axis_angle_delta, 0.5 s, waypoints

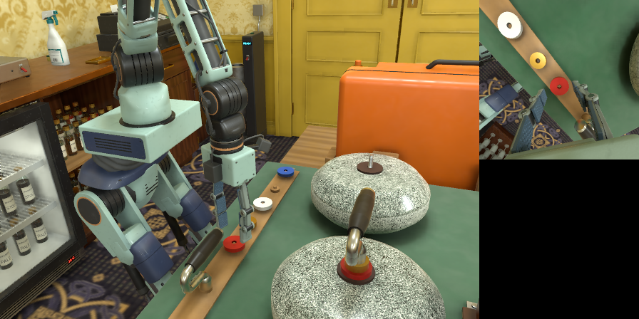R 369 -201 827, -1 0 -100, 92 -38 -1, 62. Base. Camera 697 -828 1325, -39 81 -44, 91 41 -6

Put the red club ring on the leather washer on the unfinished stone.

position: 0.0 0.0 -2.9; rotation: -0.05 -0.44 -0.90 0.9
base: -0.1 0.0 0.0
